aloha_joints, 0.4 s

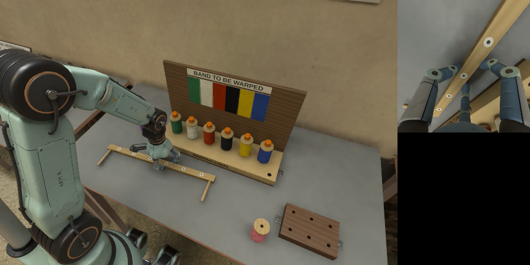R joints 6 4 132 2 33 -12, 314 -36 19, 0 0 -100, 100 7 0, 44, tips 0 -14 149, 31 23 147, -31 23 147. Torso joints 192. Base. Camera -60 -399 753, 59 31 -75, 43 -90 -4
[0.109, 0.076, 2.300, 0.036, 0.584, -0.207, 0.31, 0.000, -0.014, 0.149, 0.031, 0.023, 0.147, -0.031, 0.023, 0.147, 0.192, 0.000, 0.000, 0.000]

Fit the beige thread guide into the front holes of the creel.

[0.110, 0.023, 2.280, 0.033, 0.658, -0.205, 0.21, 0.000, 0.007, 0.138, 0.030, 0.017, 0.147, -0.030, 0.017, 0.147, 0.192, 0.000, 0.000, 0.000]
